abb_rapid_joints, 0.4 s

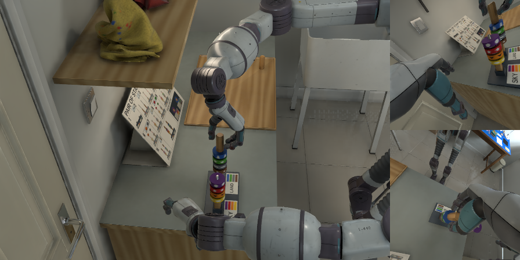R joints 102 2 -90 69 103 -92 -104, 681 191 240, 34 -4 -94, -93 13 -34, 37, tips 22 29 154, 34 87 154, 9 87 155. L joints 65 64 -55 74 119 -48 -61, 765 485 144, 17 -18 -97, -67 70 -25, 119, tips 22 14 152, 30 -130 154, 6 -130 154. Torso joints 527. Base. Camera 601 1229 1225, 12 -73 -67, -99 -12 -4
T_ROB_R: MoveAbsJ [101.8,1.6,-90.1,69.1,102.7,-92.0,-104.5], vmax, fine, tool0;
T_ROB_R: g_MoveTo 37.1;
T_ROB_R: Set_thumb [21.5,29.3,153.6];
T_ROB_R: Set_index [33.9,86.6,154.4];
T_ROB_R: Set_middle [9.1,87.0,154.9];
T_ROB_L: MoveAbsJ [64.5,64.2,-55.0,74.0,118.5,-48.1,-61.0], vmax, fine, tool0;
T_ROB_L: g_MoveTo 119.0;
T_ROB_L: Set_thumb [21.6,13.6,151.9];
T_ROB_L: Set_index [29.9,-129.6,153.6];
T_ROB_L: Set_middle [5.8,-130.2,154.5];
Set_torso [526.6];
Set_base [0.0,0.0,0.0];

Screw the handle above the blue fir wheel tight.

T_ROB_R: MoveAbsJ [104.3,0.1,-94.4,70.9,98.6,-100.4,-150.3], vmax, fine, tool0;
T_ROB_R: g_MoveTo 37.3;
T_ROB_R: Set_thumb [21.6,29.3,153.6];
T_ROB_R: Set_index [34.1,87.1,154.4];
T_ROB_R: Set_middle [9.2,86.9,154.9];
T_ROB_L: MoveAbsJ [64.4,64.1,-55.0,73.9,118.5,-48.0,-61.1], vmax, fine, tool0;
T_ROB_L: Set_middle [5.8,-130.1,154.5];
Set_torso [527.5];
Set_base [-0.1,0.1,0.0];
